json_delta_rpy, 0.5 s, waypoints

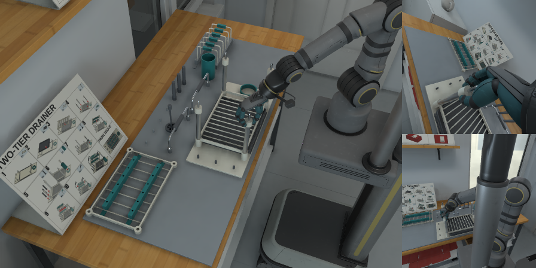R 350 226 200, -1 0 -100, 88 48 0, 16, tips 12 25 104, 21 53 105, 5 54 105. Base. Camera 158 1127 1141, 25 -63 -74, -93 -36 0

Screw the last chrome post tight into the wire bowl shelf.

{"arm": {"position": {"x": 1.1, "y": -0.3, "z": 0.5}, "rotation": {"roll": -0.2, "pitch": 0.0, "yaw": -65.4}, "grip": 0.02, "thumb": {"thumb_x": 2.0, "thumb_y": 15.1, "thumb_z": -4.8}, "index": {"index_x": -1.9, "index_y": -9.6, "index_z": -3.1}, "middle": {"middle_x": -0.2, "middle_y": -8.6, "middle_z": -3.1}}, "base": {"forward": -0.1, "left": -0.2, "turn_left": 0.0}}
